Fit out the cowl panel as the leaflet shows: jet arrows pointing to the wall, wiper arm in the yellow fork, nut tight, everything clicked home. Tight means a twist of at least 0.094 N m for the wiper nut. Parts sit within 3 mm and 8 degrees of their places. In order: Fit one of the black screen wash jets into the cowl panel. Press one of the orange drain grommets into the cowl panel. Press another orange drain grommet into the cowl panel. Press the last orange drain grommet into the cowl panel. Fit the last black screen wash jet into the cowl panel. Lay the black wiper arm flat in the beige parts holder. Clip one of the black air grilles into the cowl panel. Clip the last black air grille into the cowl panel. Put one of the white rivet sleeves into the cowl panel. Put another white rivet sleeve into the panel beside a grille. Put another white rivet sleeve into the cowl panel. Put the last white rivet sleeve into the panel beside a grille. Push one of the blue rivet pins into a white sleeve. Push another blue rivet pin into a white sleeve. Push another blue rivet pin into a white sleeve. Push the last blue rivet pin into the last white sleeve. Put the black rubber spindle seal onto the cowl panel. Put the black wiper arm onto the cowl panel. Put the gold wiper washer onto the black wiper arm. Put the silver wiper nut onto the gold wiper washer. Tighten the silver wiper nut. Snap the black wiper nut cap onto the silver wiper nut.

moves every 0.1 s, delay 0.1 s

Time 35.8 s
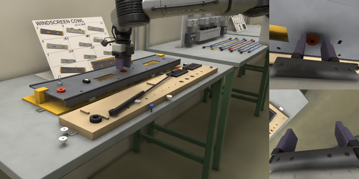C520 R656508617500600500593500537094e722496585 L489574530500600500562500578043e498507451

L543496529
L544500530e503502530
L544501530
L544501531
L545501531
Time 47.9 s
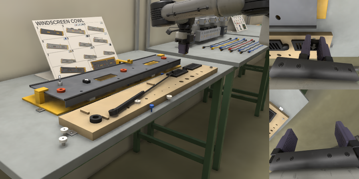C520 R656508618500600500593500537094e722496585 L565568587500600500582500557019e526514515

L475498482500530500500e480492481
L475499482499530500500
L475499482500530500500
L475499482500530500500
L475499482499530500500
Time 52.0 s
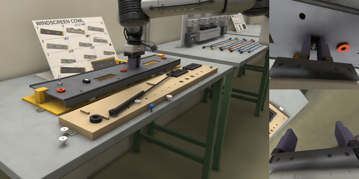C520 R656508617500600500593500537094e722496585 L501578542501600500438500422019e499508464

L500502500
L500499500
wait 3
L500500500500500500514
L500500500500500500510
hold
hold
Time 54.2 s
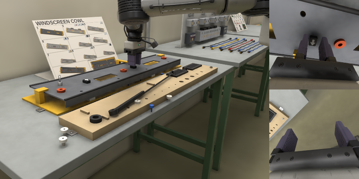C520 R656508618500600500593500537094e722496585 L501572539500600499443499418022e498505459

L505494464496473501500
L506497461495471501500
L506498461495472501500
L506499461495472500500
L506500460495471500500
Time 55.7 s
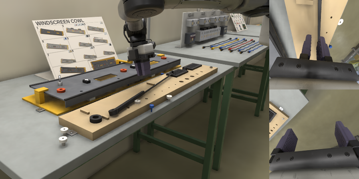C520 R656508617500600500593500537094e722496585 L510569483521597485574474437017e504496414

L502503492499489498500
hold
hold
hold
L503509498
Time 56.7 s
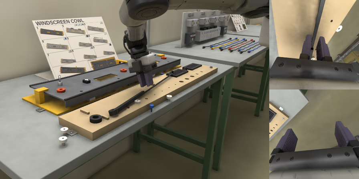C520 R656508617500600500593500537094e722496585 L514579478526596487583471452017e505497411

L502508498
hold
hold
L500500500500500501483
hold
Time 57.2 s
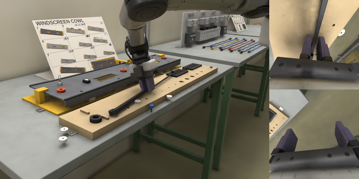C520 R656508617500600500593500537094e722496585 L515583477525596487583471452017e505498413

hold
hold
hold
hold
hold
hold
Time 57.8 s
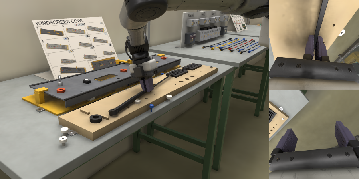C520 R656508617500600500593500537094e722496585 L515583477525596487583472452007e505498412

L500486500
L500471500
L499458500500500500500
L498455501
L491462505499505503500
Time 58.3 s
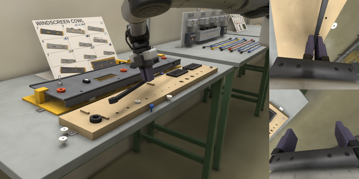C520 R656508617500600500593500537094e722496585 L514568477525596488583472452007e508494407

L482471510499510508500
L472472517499514512500
L465468521498517515500
L461466523498519516500
L459466524498520517500
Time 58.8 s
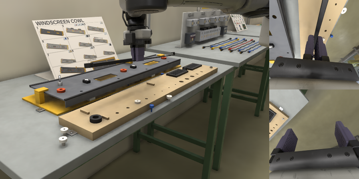C520 R656508617500600500593500537094e722496585 L500552486500598482572488431007e505495413

L458468525498520517500
L458470526498520518500
L458472527499521518500
L458474527499521518500e494499519
L459476526498521518500e495498517
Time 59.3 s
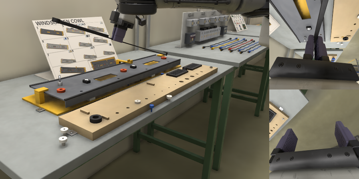C520 R656508617500600500593500537094e722496585 L480538498468594486546502411007e501497422

L460479526498521518500e496499514
L461482526499521518500e497500512
L461483526499521519500
L461485527499521519500
L461487527499521518500
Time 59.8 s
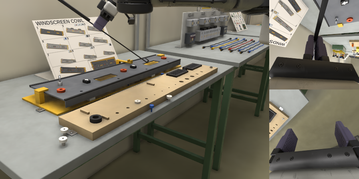C520 R656508617500600500593500537094e723495585 L458527513436576503503507400007e499497430

L462489527500521517500
L465491525500519517500
L472494520500516514500
L479496516500512510500
L488498509500507506500
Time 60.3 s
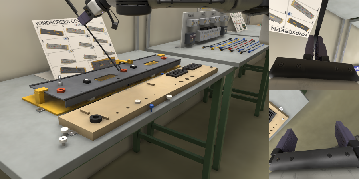C520 R656508617500600500593500537094e723495585 L442523524423559524472502404007e499498434

hold
hold
hold
R499500500500477500500e507484497
R499500500500454500500e510467496
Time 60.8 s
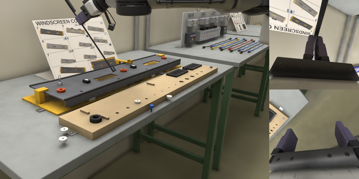C520 R655508617500600500588500548094e723493584 L441523525422558526469502405007e499498434

R501499501500444500500e511460494 L500499500
R501499500500444500500e508473495
R500500500500444500500 L499499500500500501500
R499501500500443500500
R499500500500443500500e500502500
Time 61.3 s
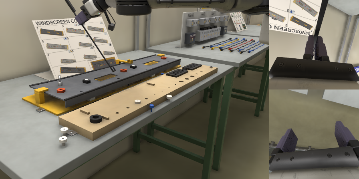C520 R656508617500600500516500599094e727482583 L441523525422557526469502405007e499498434

R500500500500447500500
R500499500500466500500
hold
R499500500500498500500
hold
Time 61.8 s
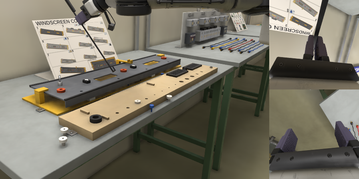C520 R656508617500600500456500590094e726483583 L441523525422557526469502405007e499498434

R500500500
hold
L500499500501500501500
L499500500501500502500
L499507500
L500514500
L500518500
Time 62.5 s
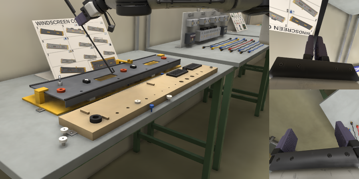C520 R656508617500600500456500590094e726483583 L441526525422556526469502405007e499499434

L500518500500500500500
L497518500499500497500
L495517500498500494500
L494516500498500493500
L495516500498500493500
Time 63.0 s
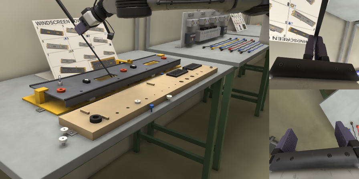C520 R656508617500600500456500590094e726483583 L439535525425562525470502405007e499500435

L497516501498500493500
L499516502498500494500
L500515502499500494500
L500515502499500494500
L499516501498500493500
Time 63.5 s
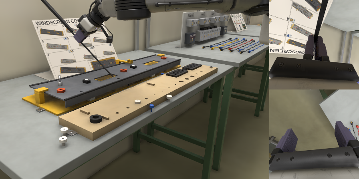C520 R656508617500600500456500590094e726483583 L438544526435573523470503405007e498502440

L498517501497500492500
L497518501498500492500
L498518500498500493500
L500512496498498495500
L503506493499497498500
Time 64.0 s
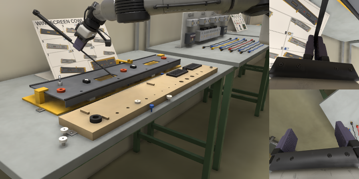C520 R656508617500600500456500590094e726483583 L438553526446582519470503405007e498504444

L504503491500496500500
L504503490500496499500
L504504491500496499500
L504503491500496499500
L503502494
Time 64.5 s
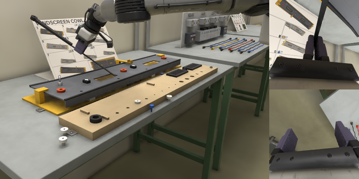C520 R656508617500600500456500590094e726483583 L440555521449585514478503402007e498504441

L501500499500500501500
L497497508500504503500
L493494516501507504500
L492493520501508505500
L492493517501507505500
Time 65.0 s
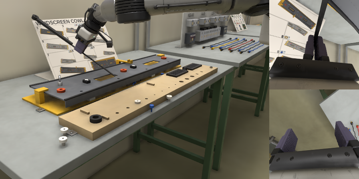C520 R656508617500600500456500590094e726483583 L439554524448584517472503404007e498504443

L494497506501501503500
L494500493501494501500
L496503487501491500500
L497503486500490500500
L499504487500492499500
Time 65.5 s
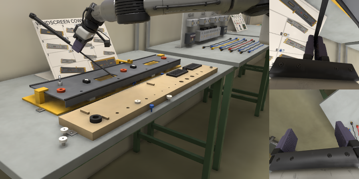C520 R656508617500600500456500590094e726483583 L436554523447583514479503402007e498505445

L501505487500493499500
L503505488500495499500
L504504490499496500500
L503506491499496499500
L502508492500496498500
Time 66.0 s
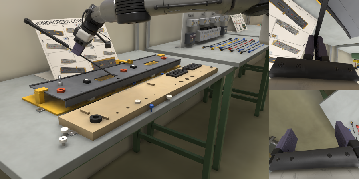C520 R656508617500600500456500590094e726483583 L438557517450586508488503401007e498505442

L503507493500497498500
L504504494
L504505493500498499500
L502508492500497498500
L502506495
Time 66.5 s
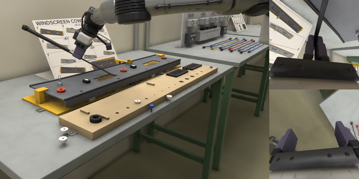C520 R656508617500600500456500590094e726483583 L439560514453588506493503400007e498505440

L503503499
L502497506499503503500
L499491513500506506500
L496487515500506508500
L493487513501505508500e499497505
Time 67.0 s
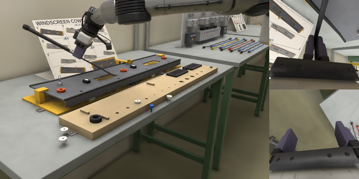C520 R656508617500600500456500590094e727483583 L438558517450586508489503401007e498505441

L492489514501506507500e498497509
L494491517501508506500
L498491517501510505500
L501491514501509505500
L501497503501503502500
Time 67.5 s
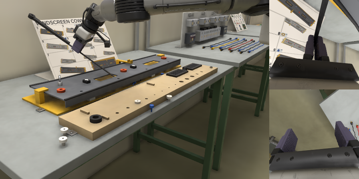C520 R656508617500600500456500590094e726483583 L436554524445582516475502403007e498504444

L500504492500495498500
L499508482499489496500
L499509479499487496500
L500509479500488495500
L502508483500490496500
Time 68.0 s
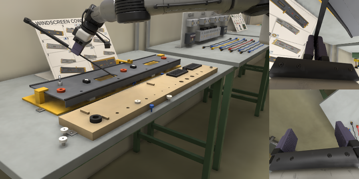C520 R656508617500600500456500590094e726483583 L437557517449586508491503400007e498504442

L501504490500494498500
hold
hold
hold
L500500500
hold
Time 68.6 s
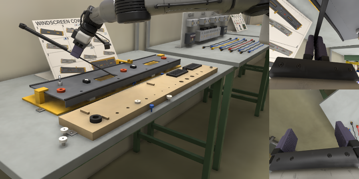C520 R656508617500600500456500590094e726483583 L437558514451587505496503400007e498504441

hold
L499499500500500500500
hold
hold
hold
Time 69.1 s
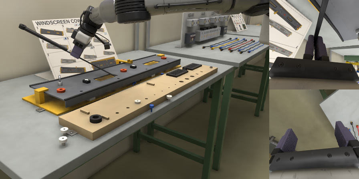C520 R656508617500600500456500590094e726483583 L437559514452587505496503400007e498504441

L501505497500498498500
L502510495500496496500
L503512493500495495500
L504510493500495495500
L505509492500495496500
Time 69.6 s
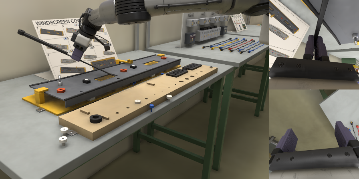C520 R656508617500600500456500590094e726483583 L438562512456590503501503400007e498505442

L505509493500496496500
L506508494500497496500
L506506496500498497500
L505504498
L503501500
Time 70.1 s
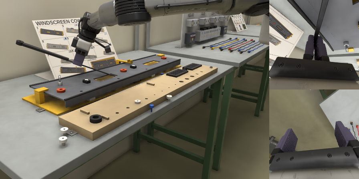C520 R656508617500600500456500590094e726483583 L440567509463593500510504401007e498505441

L499496501499503501500
L495491503499504504500
L492487506499506506500
L492484511499508507500
L493483515500509508500
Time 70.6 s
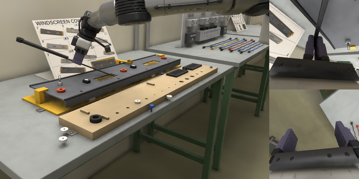C520 R656508617500600500456500590094e726483583 L438563511459591501503503400007e498505441

L495482517500510509500
L497483519500511509500
L497484522501513508500
L499486524502514508500
L501486522502514508500
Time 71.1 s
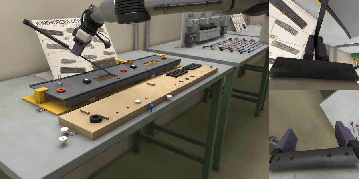C520 R656508617500600500456500590094e726483583 L436555521448584512482503402007e498505444

L502484513502509508500
L502481504502503509500
L503481499503500510500
L503481499503500509500
L502482498502500508500
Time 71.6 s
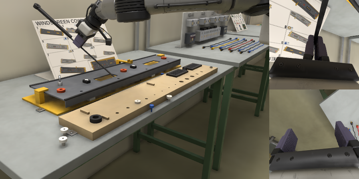C520 R656508617500600500456500590094e726483583 L438547525437574521471502404007e498503440

L500482498502500508500
L499483498502500507500
L500484498502500507500
L503482499502500508500
L505481500503500508500
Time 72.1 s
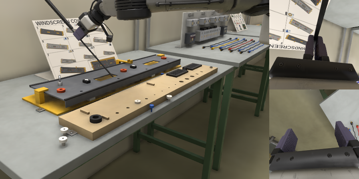C520 R656508617500600500456500590094e726483583 L438539524429566523471502404007e498501437

L505482501503500508500
L505483501502500508500
L504482500
L501481500
L499480500
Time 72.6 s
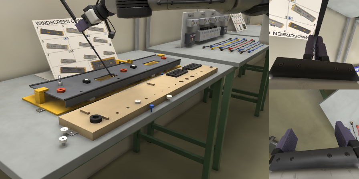C520 R656508617500600500456500590094e726483583 L441529524421556525470502404007e499499434

L499481500
L500488500
L500495500
hold
hold
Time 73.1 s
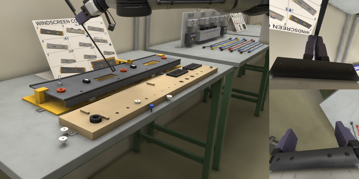C520 R656508617500600500456500590094e726483583 L441523524421556525471502404007e499499434

hold
hold
L499499500
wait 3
L497501489502495498500
L492504477504489495500
L488509464506484492500
L486513458507482490500
